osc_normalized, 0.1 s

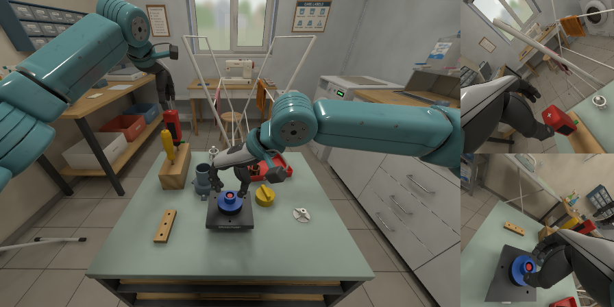R 475 1 982, 0 0 -100, 43 90 0, 42, tips 15 18 124, 24 75 125, 6 76 125. L 723 200 1121, 5 0 -100, -99 -9 -5, 64, tips 15 -7 125, 24 -86 125, 7 -86 126. Base. Head 0 35. Camera 196 0 1284, 82 0 -57, 0 -100 0

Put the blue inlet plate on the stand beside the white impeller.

[0.004, -0.003, -0.070, 0.000, 0.000, 0.000, 0.11, 0.000, 0.000, 0.000, 0.000, 0.000, 0.000, 0.000, 0.000, 0.000, 0.000, 0.000, 0.000, 0.000, 0.000, 0.000, -0.33, 0.000, 0.000, 0.000, 0.000, 0.000, 0.000, 0.000, 0.000, 0.000, 0.000, 0.000, 0.000, 0.000, 0.000]
